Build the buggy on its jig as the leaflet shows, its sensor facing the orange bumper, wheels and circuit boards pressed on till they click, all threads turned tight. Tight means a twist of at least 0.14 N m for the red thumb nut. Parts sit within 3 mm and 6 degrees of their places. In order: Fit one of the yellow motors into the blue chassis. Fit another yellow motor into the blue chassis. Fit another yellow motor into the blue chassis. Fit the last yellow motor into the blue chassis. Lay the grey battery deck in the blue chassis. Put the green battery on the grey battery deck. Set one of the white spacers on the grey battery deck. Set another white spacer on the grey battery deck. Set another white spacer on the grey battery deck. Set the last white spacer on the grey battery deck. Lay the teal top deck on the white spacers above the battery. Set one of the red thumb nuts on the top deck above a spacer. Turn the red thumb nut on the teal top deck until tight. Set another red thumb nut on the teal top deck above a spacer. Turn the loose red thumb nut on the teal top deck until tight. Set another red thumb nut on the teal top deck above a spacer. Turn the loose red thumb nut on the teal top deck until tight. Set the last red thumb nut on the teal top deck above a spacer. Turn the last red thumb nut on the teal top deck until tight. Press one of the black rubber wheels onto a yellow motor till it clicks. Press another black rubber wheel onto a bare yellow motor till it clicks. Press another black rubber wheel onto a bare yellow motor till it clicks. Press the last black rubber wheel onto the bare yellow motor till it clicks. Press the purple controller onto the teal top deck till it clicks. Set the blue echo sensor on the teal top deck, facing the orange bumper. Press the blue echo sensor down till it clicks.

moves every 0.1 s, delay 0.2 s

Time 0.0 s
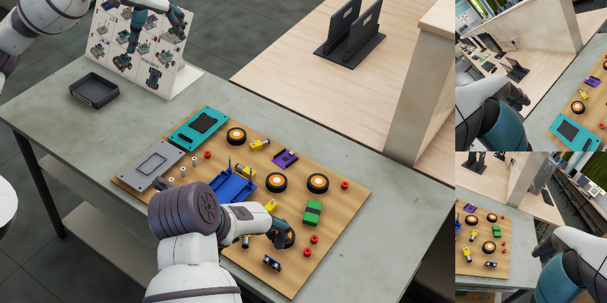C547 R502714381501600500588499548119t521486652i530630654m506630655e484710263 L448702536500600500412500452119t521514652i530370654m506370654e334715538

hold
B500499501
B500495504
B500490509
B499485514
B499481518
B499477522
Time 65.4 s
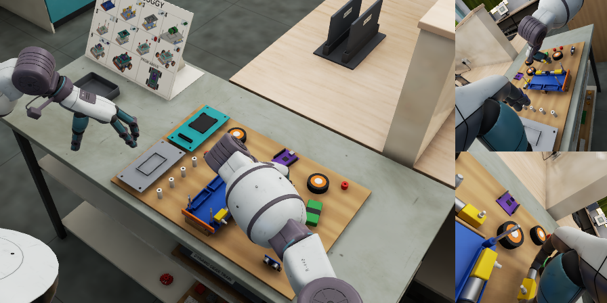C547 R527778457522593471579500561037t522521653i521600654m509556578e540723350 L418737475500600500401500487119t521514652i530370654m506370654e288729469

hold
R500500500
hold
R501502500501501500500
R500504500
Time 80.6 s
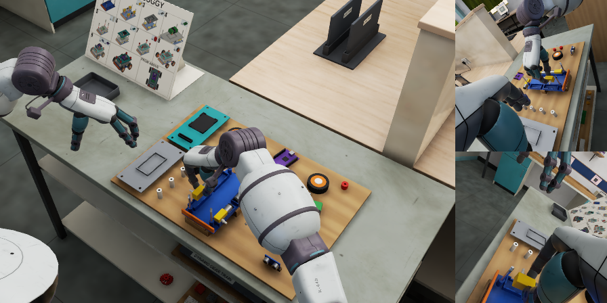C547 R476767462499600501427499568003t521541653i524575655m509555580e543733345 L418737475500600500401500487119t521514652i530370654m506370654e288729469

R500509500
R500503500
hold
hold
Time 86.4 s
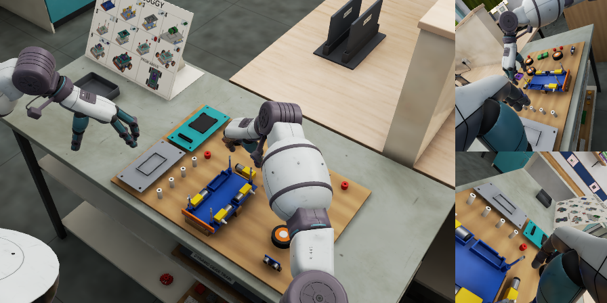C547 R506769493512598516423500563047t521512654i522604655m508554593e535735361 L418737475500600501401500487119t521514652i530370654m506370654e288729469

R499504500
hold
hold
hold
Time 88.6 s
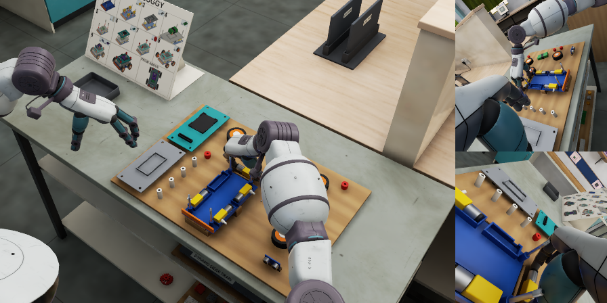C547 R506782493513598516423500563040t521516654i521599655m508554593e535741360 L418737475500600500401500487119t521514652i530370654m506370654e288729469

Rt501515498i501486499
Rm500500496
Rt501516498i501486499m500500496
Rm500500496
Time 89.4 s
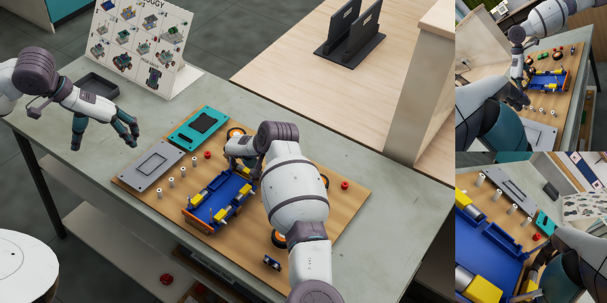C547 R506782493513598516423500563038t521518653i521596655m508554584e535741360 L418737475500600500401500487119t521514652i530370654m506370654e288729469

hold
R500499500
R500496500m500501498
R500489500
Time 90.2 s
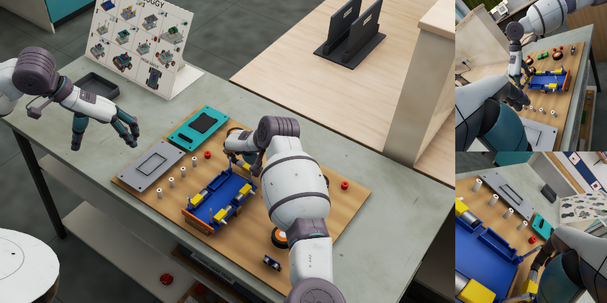C547 R506776493513598516423499563038t521518653i521596655m508555579e535739360 L418737475500600500401500487119t521514652i530370654m506370654e288729469

R500465501e498480504
R500467497499500501500e499484501
R501468493497501503500e499485501
R503473485493502507500e500488499
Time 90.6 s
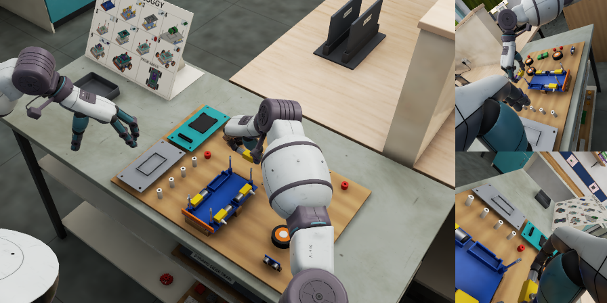C547 R506761493512598516423499563038t521518653i521596655m508555579e535730361 L418737475500600500401500487119t521514652i530370654m506370654e288729469

R504479475489503511500e503492495
R505488465485504515500e506499490
R507495458481505519500e508505486
R507499454479505522500e509509484
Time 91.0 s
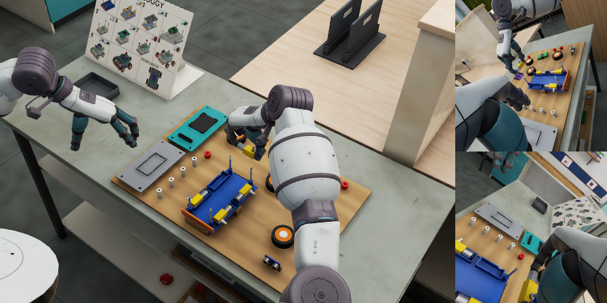C547 R507752484502600505425498566038t521518653i521596655m508555579e535727360 L418737475500600500401500487119t521514652i530370654m506370654e288729469

R507503452478505522500e510514482
R507503452478505522500e510517479
R507503452478505522500e511517477
R507505452478505522500
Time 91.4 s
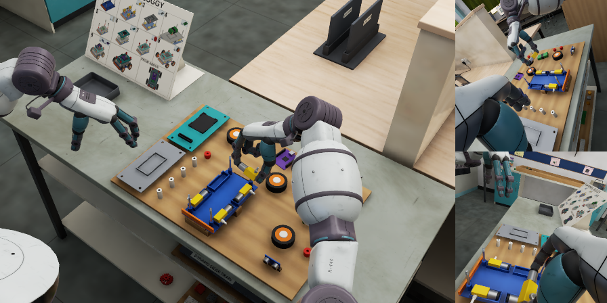C547 R508751462468591475432497573038t521518653i521596655m508555579e541732350 L418737475500600500401500487119t521514652i530370654m506370654e288729469

R506508453479505521500
R505514459481504518500
R504520468485503514500
R502527479490501510500e503518484
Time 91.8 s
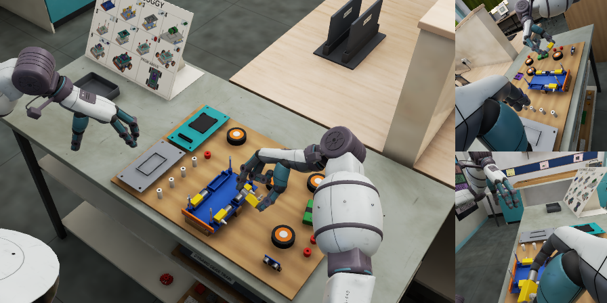C547 R509752444445571457438499578038t521518653i521596655m508555579e544738341 L418737475500600500401500487119t521514652i530370654m506370654e288729469

R501532490495501506500e501516490
R500534497e499516496
R500535499499500500500e498517499
R500533500e498513500
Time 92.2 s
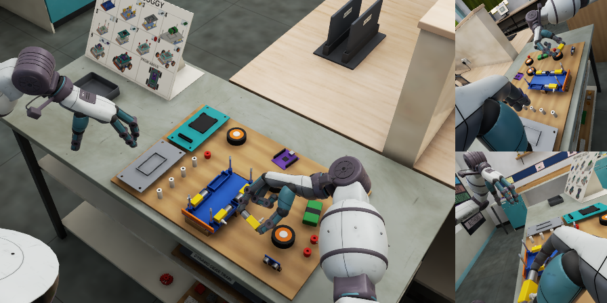C547 R510763436436559451439501580038t521518653i521596655m508555579e546746333 L418737475500600500401500487119t521514652i530370654m506370654e288729469

R500530500e499511500
R500522500e499508500
R500515500
R500507500500500500500
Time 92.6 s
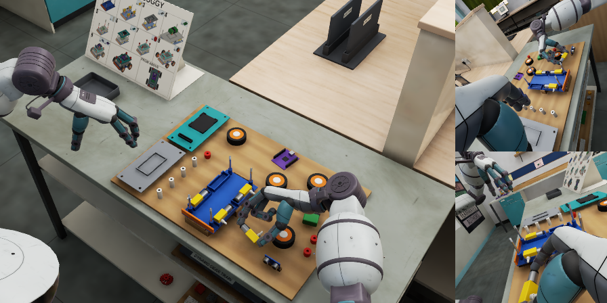C547 R510776436436558450439501579038t521518653i521596655m508555579e545752333 L418737475500600500401500487119t521514652i530370654m506370654e288729469

hold
hold
hold
R500502500
R500504500500501501500
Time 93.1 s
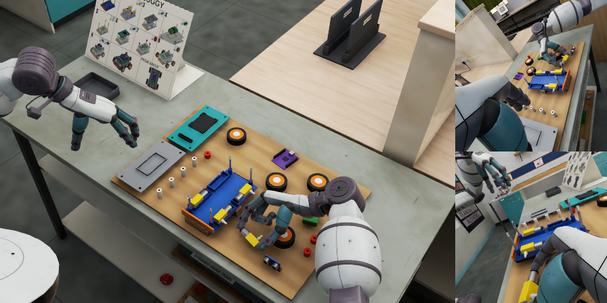C547 R510779436436558450439501579038t521518653i521596655m508555579e545754333 L418737475500600500401500487119t521514652i530370654m506370654e288729469

R499505500
R500504500499501501500
hold
R500501500
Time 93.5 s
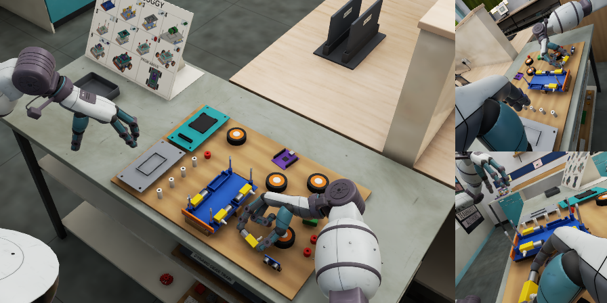C547 R510781436435558450440501580038t521518653i521596655m508555579e545755333 L418737475500600500401500487119t521514652i530370654m506370654e288729469

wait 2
Rt501508499i501493499
Rt501500500i500499500
Rt500499500i500501500
hold
Rt500499500i500501500
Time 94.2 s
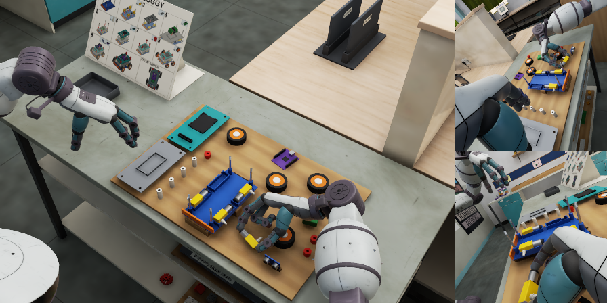C547 R510781436434557450440501580039t521517653i521597654m508555579e545756333 L418737475500600500401500487119t521514652i530370654m506370654e288729469

Rt500499500i500501500
Rt500495500i500505500m500500501
Rt500495500i500506500m500499507
Rt500497500m500500507
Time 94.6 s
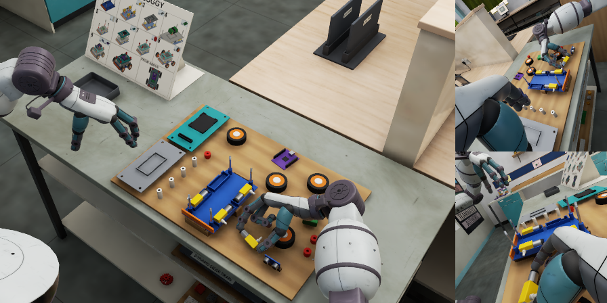C547 R510781436434557450440501580042t521515653i521599655m508555579e545756333 L418737475500600500401500487119t521514652i530370654m506370654e288729469

Ri500502500m500500507
Rm500500507
Rm500500506
Rm500500505
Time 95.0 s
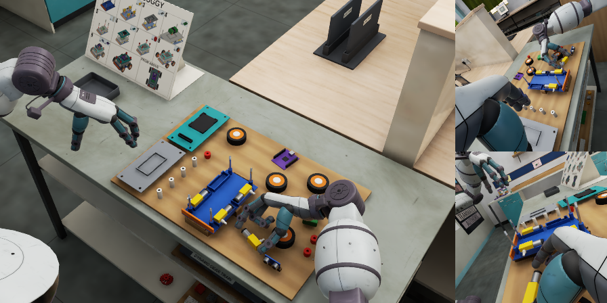C547 R510781436434557450440501580048t521511653i521604655m508555586e545756333 L418737475500600500401500487119t521514652i530370654m506370654e288729469

hold
hold
R500493500
R500486500
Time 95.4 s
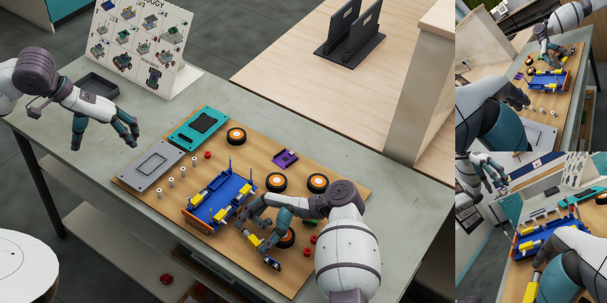C547 R510781436434557450440501580048t521511653i521604655m508555593e545756333 L418737475500600500401500487119t521514652i530370654m506370654e288729469

R500481500500502499500
R500482500500505497500
R501487499500510493500e508484479
R501494497499515489500t500502500i500498500
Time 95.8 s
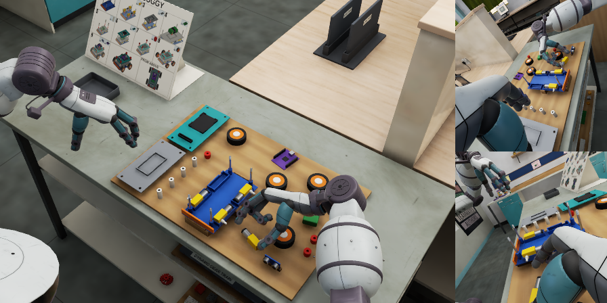C547 R510775436434558452443502582048t521511653i521605655m508555593e546753331 L418737475500600500401500487119t521514652i530370654m506370654e288729469

R500498496498520486500t500505500i500495500
R500498496498523484500t500509500i500491500
R500497496499525483500t500511500i500490500
R500497496499525482500t500511500i501489500e506473459
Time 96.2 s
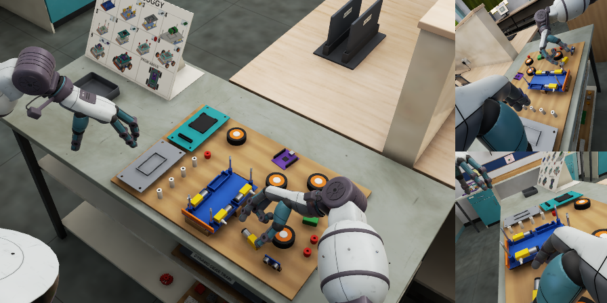C547 R510773436436569467467514593041t521516653i521600655m508555593e550745317 L418737475500600500401500487119t521514652i530370654m506370654e288729469

R499498496499525482500t500510500i501489500e504471464
R498498497499525482500t501509500i501495500
R498498497499525482500t500502500i500495500
R498498497499525482500t500503500
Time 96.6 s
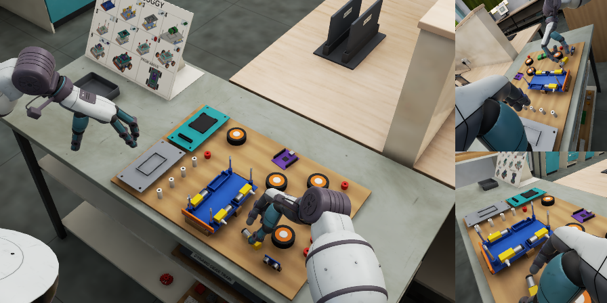C547 R510773435445582485501519598024t521527653i522588655m508555593e551737305 L418737475500600500401500487119t521514652i530370654m506370654e288729469

R497498497499525482500t500501500i500497500
R497499498498525482500t501507499i501493499m500500497
R497499499498524482500t500501500i500499500m500499500
R497500499498524482500i500501500m500500501e498481522
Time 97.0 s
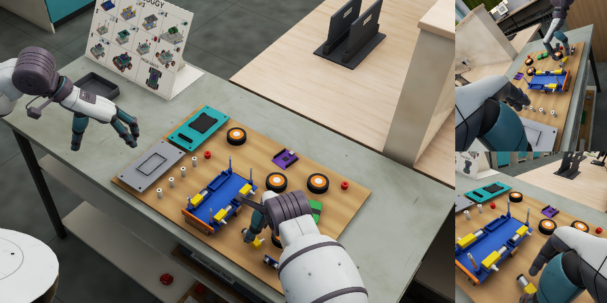C547 R510773434467595501545515588018t521531653i523584655m509555592e551726300 L418737475500600500401500487119t521514652i530370654m506370654e288729469

R497500499497524482500
R497500499497523482500
R497500500498520484500
R498500501498516488500e495487532
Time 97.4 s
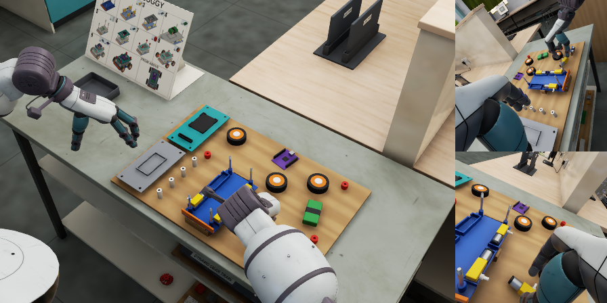C547 R510773434489599505571504570018t521531653i523585655m509554593e551721306 L418737475500600500401500487119t521514652i530370654m506370654e288729469

R499505500498510492500
R500508500499505495500
R500508500
hold
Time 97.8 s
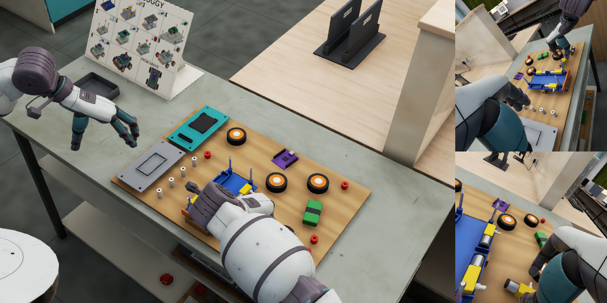C547 R510774434504600504583494555018t521531653i523585655m509555593e549717318 L418737475500600500401500487119t521514652i530370654m506370654e288729469

hold
hold
R500505500500502500500
R501511500500503500500
R500514500
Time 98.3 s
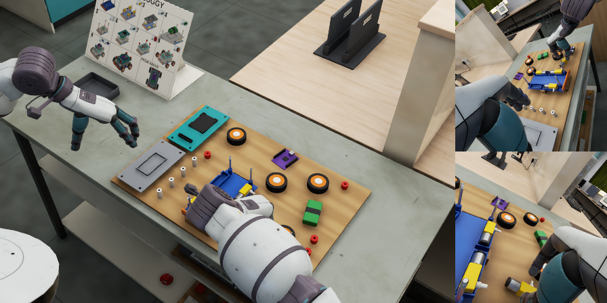C547 R510775434506600504584493554018t521531653i523585655m509555593e549717320 L418737475500600500401500487119t521514652i530370654m506370654e288729469

R500513500
hold
R500502499
R500500499
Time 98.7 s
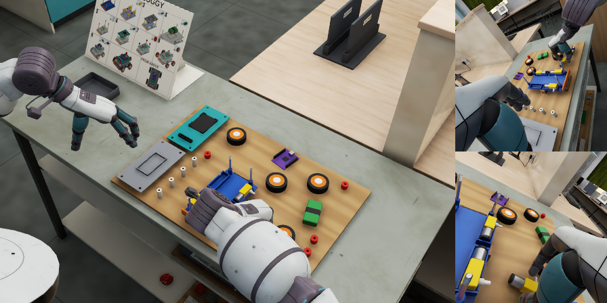C547 R510780434506600504585493552018t521531653i523585655m509555593e549720321 L418737475500600500401500487119t521514652i530370654m506370654e288729469

Rt500504500i500497500
Rt500505500i500496500
Rt500505500i500496500
Rt500505500i501496500
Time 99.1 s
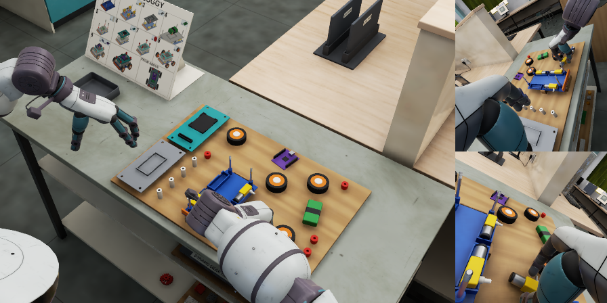C547 R510781434506600504585493552017t521532653i523584655m509555593e549720321 L418737475500600500401500487119t521514652i530370654m506370654e288729469

Rt500504500i501496500
Rt500504500i501496500
Rt500504500i500496500
Rt500505500i500496500
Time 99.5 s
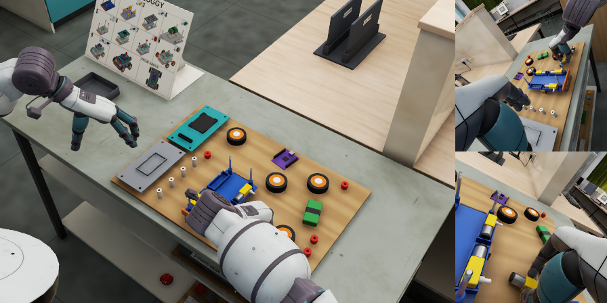C547 R510781434506600504585493552008t522538653i524579655m509555593e549720321 L418737475500600500401500487119t521514652i530370654m506370654e288729469

Rt500502499i500498499
Rt500507498i501493498m500500497
Rt501512496i502488496m500499496
Rt501513496i502487496
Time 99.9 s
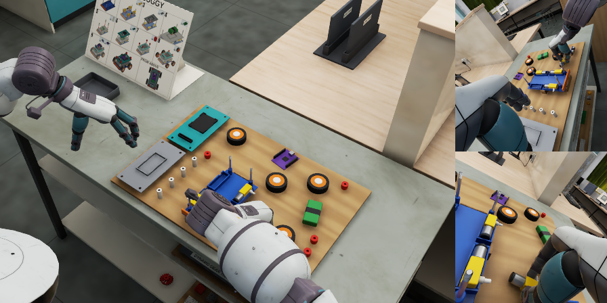C547 R510780434506600504585493552005t522541654i524577655m509555593e549720321 L418737475500600500401500487119t521514652i530370654m506370654e288729469

Rt501514496i502487496m500500496
Rm500500496
Rm500500496
Rt502513496m500500496
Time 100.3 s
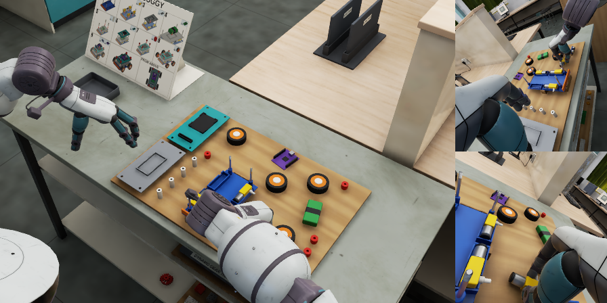C547 R510781434506600504585493552003t521542653i524576654m509554589e549720321 L418737475500600500401500487119t521514652i530370654m506370654e288729469

hold
Rm500500496
hold
R500498500m500500497
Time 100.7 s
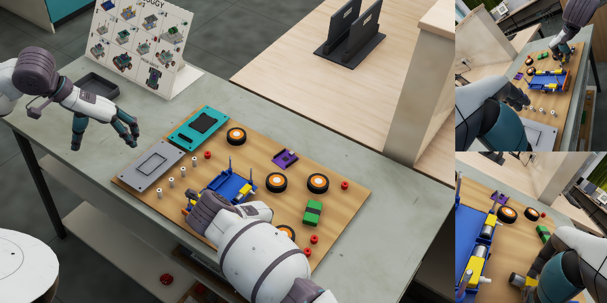C547 R510781434506600504585493552003t521542653i524576654m509554583e549720321 L418737475500600500401500487119t521514652i530370654m506370654e288729469

R500494500
R500487500m500501498e498490501
R500479501
R499473503500498500500
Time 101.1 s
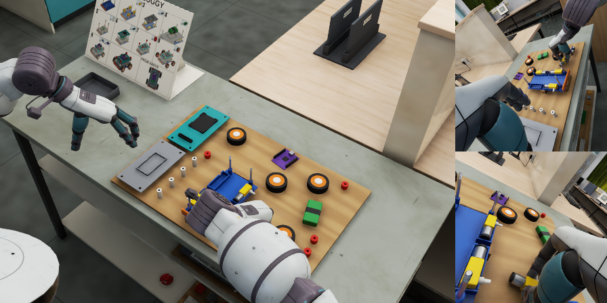C547 R510780434506600504585493552003t521542653i524576654m509554580e549720321 L418737475500600500401500487119t521514652i530370654m506370654e288729469

R497474505499494500500
R495479511499488500500
R492487517500481500500e500494496
R491493522500475500500
